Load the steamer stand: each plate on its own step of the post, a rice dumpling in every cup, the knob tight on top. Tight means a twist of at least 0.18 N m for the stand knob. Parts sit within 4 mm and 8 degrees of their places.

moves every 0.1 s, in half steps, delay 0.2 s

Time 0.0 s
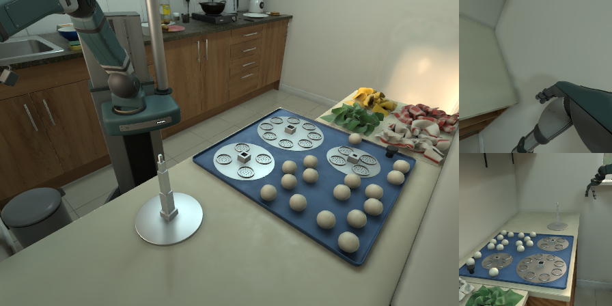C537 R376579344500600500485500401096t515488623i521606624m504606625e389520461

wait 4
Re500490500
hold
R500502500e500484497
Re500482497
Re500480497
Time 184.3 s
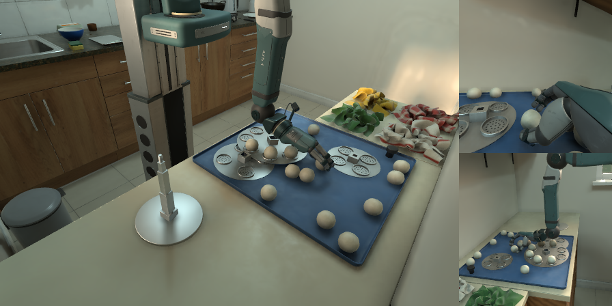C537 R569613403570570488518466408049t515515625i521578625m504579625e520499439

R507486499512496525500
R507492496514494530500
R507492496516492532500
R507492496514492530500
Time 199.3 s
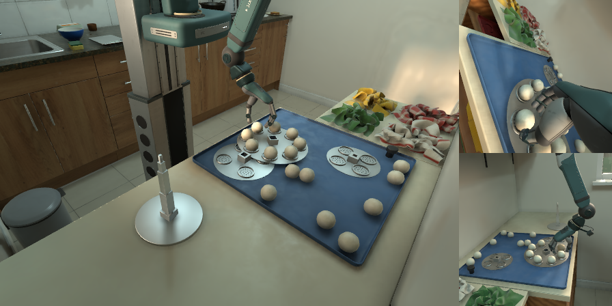C537 R526606452493598482593500463048t515515624i521578625m504578625e520468454

R522494471516528491500t500501500i500499500m500500501
R522498471515530489500t500503500i500498500m500499500
R519500474516530488500t500501500i500497500m500496500
R518500475515530486500t500503500i500498500m500499500
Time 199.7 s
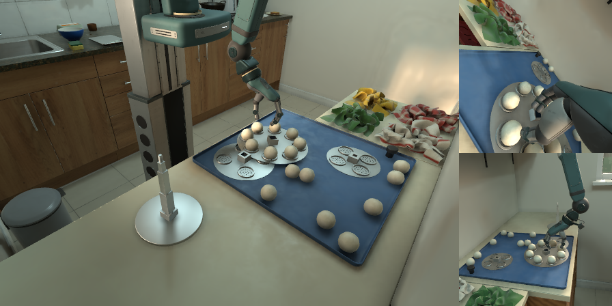C537 R531603446497600495583499445044t515519624i521577625m504578625e517463453

R518500475512528486500t499500500i500498500m500497500
R516500477512528486500t500503500m500499500
R512500478513528485500t500499500i500501500m499500500
R511500479512528483500t500503500i500499500m500499500
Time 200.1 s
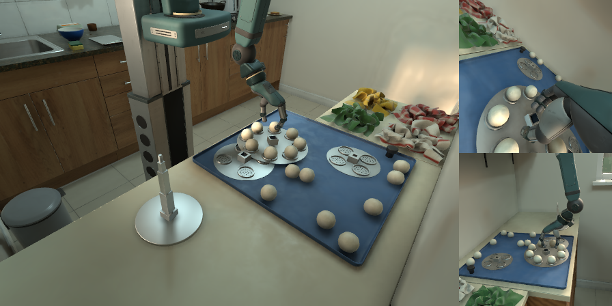C537 R536603441507600505569499428040t515520624i521574625m504575625e515464451

R509500481511528482500t500499500
R508500482511528482500
R505502482509526481500
R503502483508526479500
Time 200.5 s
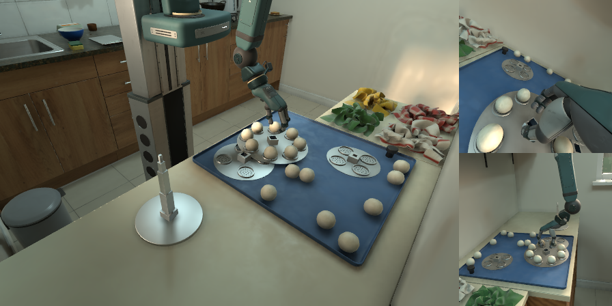C537 R539603437522597511551498414038t515521624i521574625m504574625e515466449

R501502486507526478500
R499502487507526478500
R495504488507524478500
R488508490505524476500
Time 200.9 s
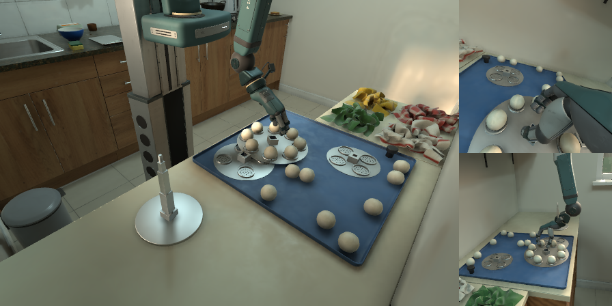C537 R540603434540591511533498406039t515520624i521573625m504574625e515470446

R480510496502518482500
R474512505502510490500
R477508508500506497500
R489504502
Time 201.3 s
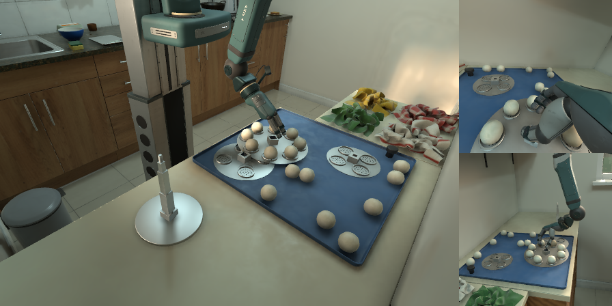C537 R538605433554584507518497402039t515520624i521573625m504574625e516478442

hold
R500500500
hold
R500504500
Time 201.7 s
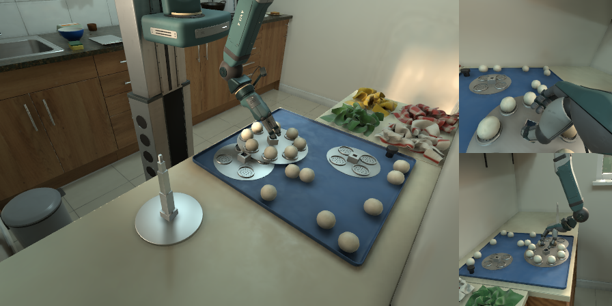C537 R536605433555584506516497401039t515520624i521573625m504574625e515479441

R500514500
R500524500
R500532500t500501500m500499500
R500530500t500504500i500496500m500495500
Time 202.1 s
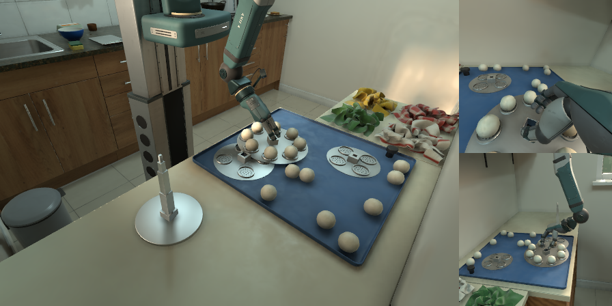C537 R536608433555584506516497401039t515520624i521573625m504574625e516482440

R500524500
R500516500t500504500m500495500
Rt500504500i500497500m500495500
Rt500499500i500497500
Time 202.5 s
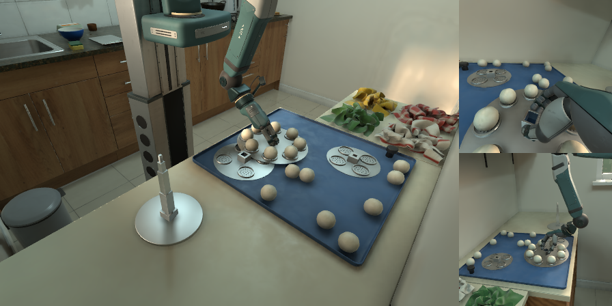C537 R536613433555583506516497401031t515523624i521570625m504569625e517488439

Ri500497500m500496500
Ri500497500m499495500
Ri500497500
Ri500497500m499501500
Ri500499500
Rt501510498i500496499m500497499
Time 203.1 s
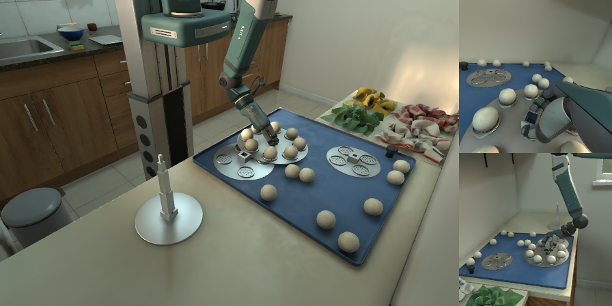C537 R536613433555583506516496401028t515523624i521566625m504566625e517488439

Rt501519495i499490497m500493498
Rt502525493i499485495m500491497
R499500501m500491497
R499496501
R499494501500498503500
R501494501500496506500
R503492500500492511500m501491497
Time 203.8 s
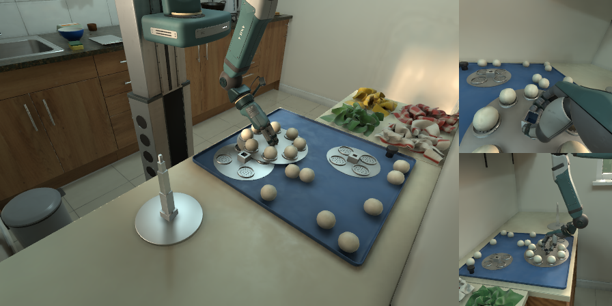C537 R536613433554584506517497401025t515525624i521564625m504565625e517487439

R503492500497486517500
R501494501495486515500
R501496501497490511500
R500498500498494507500
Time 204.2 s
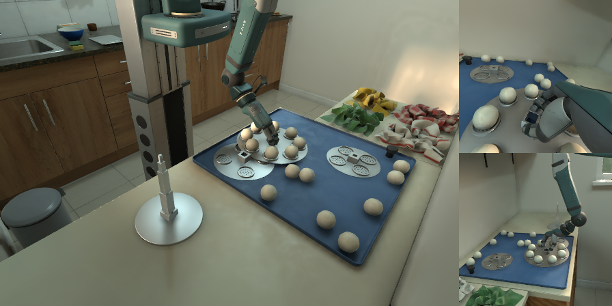C537 R536613433546589509524497403024t515525624i520564625m504564625e517483441

R501502499
R500502500t501511497i500494498m500496498
Rt499500500i500501500m500501500
Rt500498500i500503500m500503500
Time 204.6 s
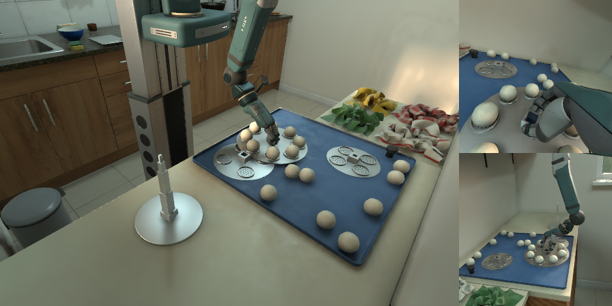C537 R536613433542590509528497404024t515525624i520564625m504564625e517482441

Rt500496500i500504500m500504500
Rt500496500i500504500m500504500
hold
Rt500499500i500503500m500504500
Rt500501500
